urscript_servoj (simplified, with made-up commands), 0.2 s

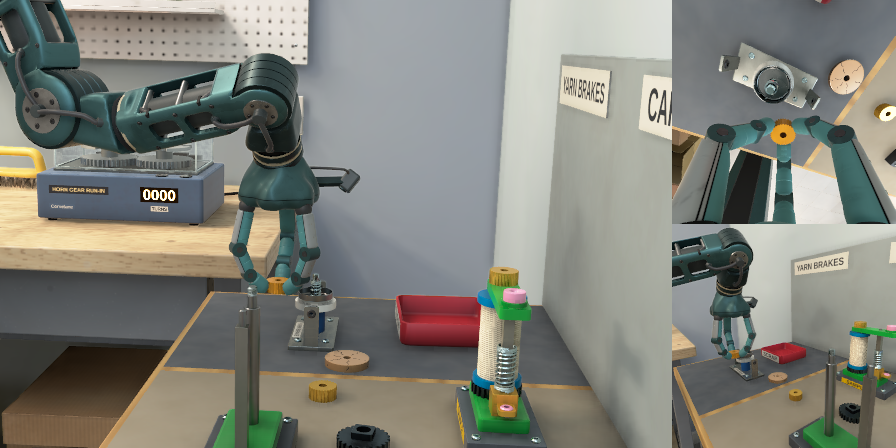R joints 40 18 87 41 -107 92, 420 -200 81, 0 -1 -100, -51 -86 1, 24, tips 0 -21 152, 17 10 152, -17 10 152. Torso joints 810. Camera 105 -1197 365, 36 91 -20, 93 -36 3
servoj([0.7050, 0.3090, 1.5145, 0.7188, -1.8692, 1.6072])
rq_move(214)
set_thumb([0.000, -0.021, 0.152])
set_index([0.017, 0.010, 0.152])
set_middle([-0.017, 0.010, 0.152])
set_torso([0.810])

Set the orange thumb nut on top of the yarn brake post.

servoj([0.6488, 0.4022, 1.4472, 0.7319, -1.9550, 1.5452])
rq_move(240)
set_thumb([0.000, -0.006, 0.145])
set_index([-0.004, -0.002, 0.140])
set_middle([0.004, -0.002, 0.140])
